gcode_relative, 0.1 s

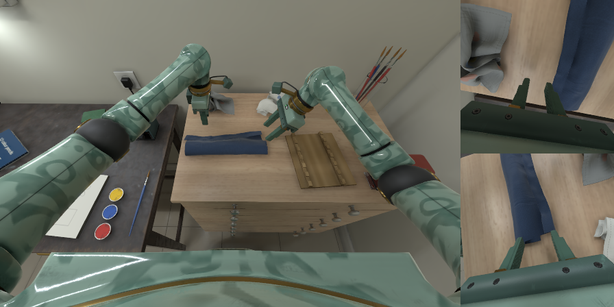R 519 -131 886, -1 50 -87, 100 0 -1, 52. L 584 91 879, 1 1 -100, -100 1 -1, 30. Base. Head 0 58. Camera 143 0 1339, 53 0 -85, 0 -100 0

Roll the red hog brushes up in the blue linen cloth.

T1 G91 G1 X4.3 Y6.7 Z1.3 A-3.5 B0.0 C0.1 S46.1
